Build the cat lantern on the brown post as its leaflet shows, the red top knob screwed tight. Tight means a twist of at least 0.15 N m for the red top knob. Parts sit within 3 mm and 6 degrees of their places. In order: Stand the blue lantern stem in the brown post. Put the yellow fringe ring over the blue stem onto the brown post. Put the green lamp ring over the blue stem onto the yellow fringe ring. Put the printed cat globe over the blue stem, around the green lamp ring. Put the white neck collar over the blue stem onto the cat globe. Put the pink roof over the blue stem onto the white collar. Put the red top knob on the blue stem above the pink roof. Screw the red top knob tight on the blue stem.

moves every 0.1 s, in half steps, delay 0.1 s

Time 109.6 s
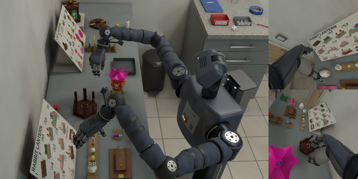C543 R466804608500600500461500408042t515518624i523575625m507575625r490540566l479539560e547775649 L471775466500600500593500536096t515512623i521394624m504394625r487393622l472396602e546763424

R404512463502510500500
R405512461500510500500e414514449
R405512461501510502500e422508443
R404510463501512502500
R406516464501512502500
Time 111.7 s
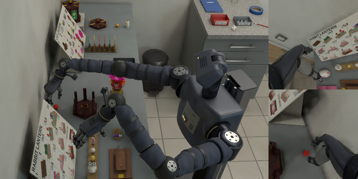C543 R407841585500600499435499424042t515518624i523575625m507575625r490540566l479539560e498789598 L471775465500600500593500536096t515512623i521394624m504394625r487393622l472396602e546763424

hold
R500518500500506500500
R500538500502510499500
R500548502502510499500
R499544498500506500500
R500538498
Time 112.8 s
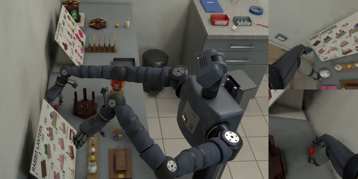C543 R407854585500600500430500428042t515518624i523575625m507575625r490540566l479539560e498795596 L471775465500600500593500536096t515512623i521394624m504394625r487393622l472396602e546763424

hold
Rt500505500i500495500m500495500
R500500500500502500500
Ri500495500m500495500
Rt500504500i500495500m500495500
Ri500495500m500495500
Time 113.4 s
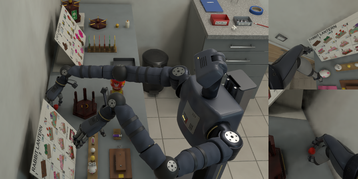C543 R407854585500600500430500429032t515523624i523569625m507570625r490540566l479539560e499795597 L471775466500600500593500536096t515512623i521394624m504394625r487393622l472396602e546763424

Rt500504500i500495500m500495500
Rt500504500i500495500m500495500
Rt500504500i500495500m500495500
Rt500501500i500499500m500499500
Rt500505499i500498499m500499499r500500499l500500499
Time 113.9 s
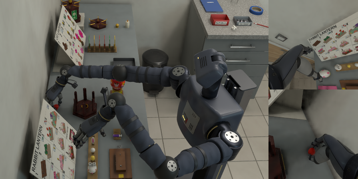C543 R406854585500600500430500429022t515526625i524563626m507564626r490540566l479539560e499795597 L471775465500600500593500536096t515512623i521394624m504394625r487393622l472396602e546763424

Rt501510497i499497498m499497498r500500497l501500497
Rt501512497i499495499m499495498
Ri499495499r500500497l501501497
Ri499493498m500494498r500500497l501501497
Rr500500497
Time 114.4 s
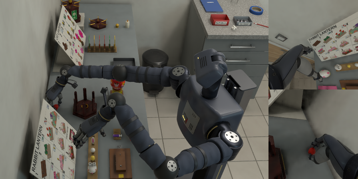C543 R406854585500600500430500429020t516528624i524563626m506564625r490540562l479539556e499795597 L471775465500600500593500536096t515512623i521394624m504394625r487393622l472396602e546763424

Ri499494498r500500497l500500498
R500486500
R502466500t500511497r500501497l500500498
R507442504500502500500e514478549
R515422508500504500500
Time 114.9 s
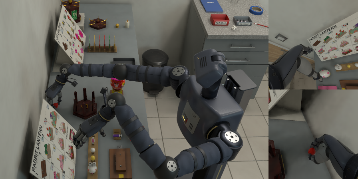C543 R407849585500600500429500429020t515528624i523563625m506563625r490540558l479540553e499795599 L471775465500600500593500536096t515512623i521394624m504394625r487393622l472396602e546763424

R520408509500508500500r499501499l500501499
R522400510500510500500
R530400514500510500500
R541402519498510500500r500501499l500501499
R555412526498510500500
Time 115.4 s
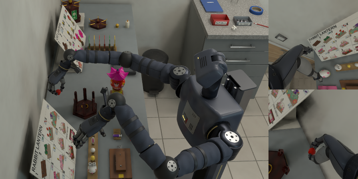C543 R413824588500600501424500435020t515528624i523563625m506563625r490541557l478541552e506786616 L471775465500600500593500536096t515512623i521394624m504394625r487393622l472396602e546763424

R570428532500510500500
R583446538500512498500
R591462542499510498500
R594474545498510500500
R596482545498510500500
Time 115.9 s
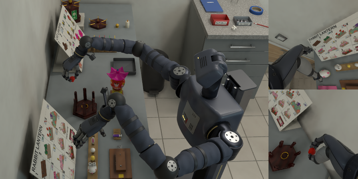C543 R437807599499600500417499444020t515528624i523563625m506563625r490542556l478542551e528780639 L471775465500600500593500536096t515512623i521394624m504394625r487393622l472396602e546763424

R598484545499508498500
R598484545500508498500
R596486545500510498500e601472540
R596486545499510498500e603482532
R598484545498508500500e606484523
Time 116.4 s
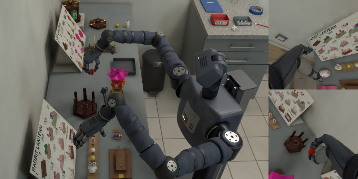C543 R460804610500600501413500451020t515528624i523563625m506563625r490542556l478542551e550774650 L471775465500600500593500536096t515512623i521394624m504394625r487393622l472396602e546763424

R598486545498508500500
R594486545500510498500
R585484540500508498500
R572488535500506498500
R555492526499506498500
